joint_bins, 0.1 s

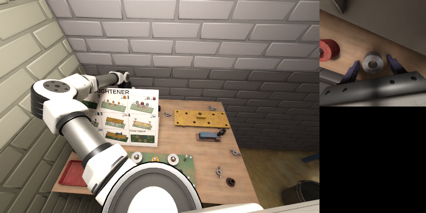R joints -47 105 120 83 66 65 130, 795 112 21, -6 -3 -100, -42 91 0, 77. Torso joints 641. Base. Camera 247 -10 629, 64 -9 -76, -13 -99 0

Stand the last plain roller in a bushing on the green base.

128 128 128 128 128 128 128 85 128 128 128 128
